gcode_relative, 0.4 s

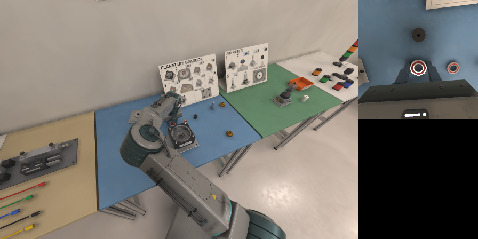R 452 458 19, 9 10 -99, 76 -65 1, 41. Base. Head 26 50. Camera -7 184 689, 58 28 -77, 44 -90 0

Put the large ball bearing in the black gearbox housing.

G91 G1 X0.4 Y-0.1 Z49.2 A0.0 B0.0 C0.0 S30.8
